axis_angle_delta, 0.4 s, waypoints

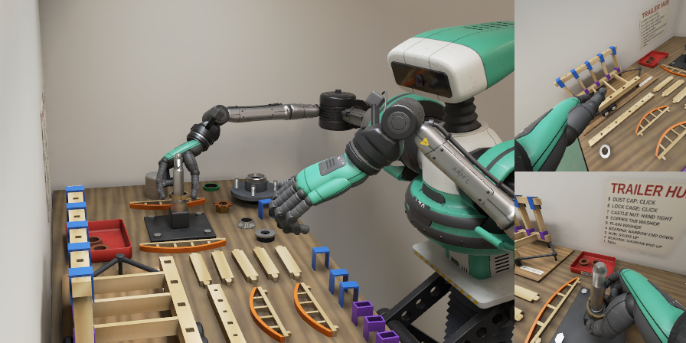R 559 -383 947, 7 53 -84, 100 -4 5, 38, tips 15 10 125, 15 83 125, 6 44 74, -10 40 66, -21 39 60. L 472 262 1114, -7 -26 -96, -97 25 0, 0, tips 64 -96 80, 23 -80 105, 5 -84 111, -13 -78 106, -31 -69 91. Base. Camera 872 1248 1541, -28 -91 -31, -96 29 2

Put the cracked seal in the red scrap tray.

right position: 0.0 0.0 0.0; rotation: -0.33 -0.35 -0.88 0.1; gripper: 3.1; thumb: 0.0 0.5 0.0; index: 0.0 -0.5 0.0; middle: 0.0 0.0 0.0; ring: 0.0 0.0 0.0; little: 0.0 0.0 0.0
left position: 0.0 0.0 0.0; index: 0.0 0.0 0.0; middle: 0.0 0.0 0.0; ring: 0.0 0.0 0.0
base: 0.0 0.0 0.0
